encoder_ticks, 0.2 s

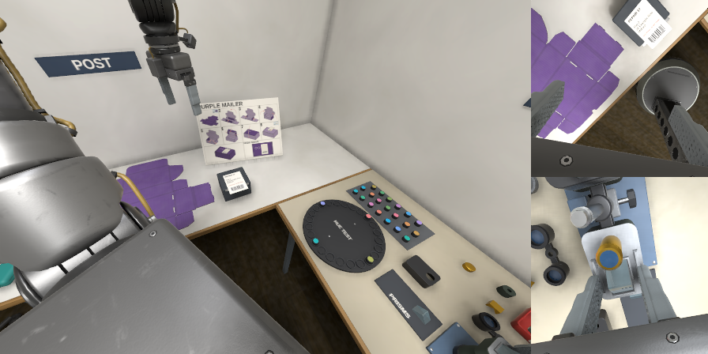R joints 118 49 -123 133 -69 6 -71, 399 -322 998, 0 0 -100, -87 48 0, 38. L joints -3 142 2 102 -73 50 112, 372 529 1269, 0 0 -100, 0 -100 0, 110. Torso joints 765. Base. Head 37 44. Camera 116 49 1465, 58 44 -69, 60 -80 0
3390,2604,647,3559,1257,2115,1237,38,2015,3664,2074,3207,1217,2616,3326,110,765,0,0,2048,2470,2547

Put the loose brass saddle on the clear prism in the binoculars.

3398,2605,649,3561,1254,2123,1238,38,2015,3664,2074,3207,1217,2616,3327,110,765,0,0,2048,2470,2547
